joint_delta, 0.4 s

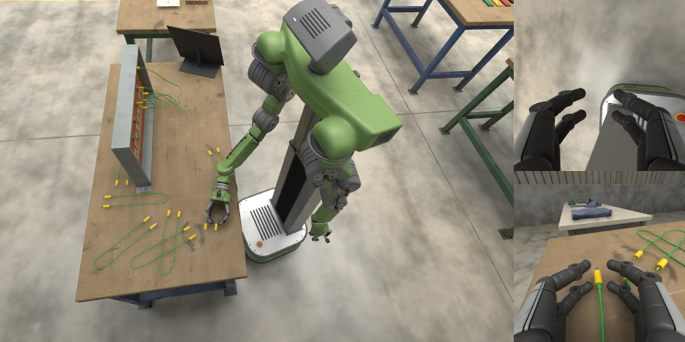R joints -20 -41 57 44 112 -42 -17, 404 80 867, 50 81 -31, 85 -53 0, 22, tips 18 -19 147, 18 19 146, -18 19 146, -18 -18 146. L joints -17 -43 24 20 0 -21 -153, -148 275 571, -27 11 -96, 96 1 -27, 40, tips 18 28 147, 18 -28 147, -18 -28 147, -18 28 147. Torso joints 824. Base. Camera 493 506 2112, -26 -42 -87, -91 40 8

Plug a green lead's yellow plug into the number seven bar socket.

R504506495496501496499501t500501499i500500500m500500501r500499500 L500499501500501499500501t500500500i500500500m500500500r500500500 B500500500
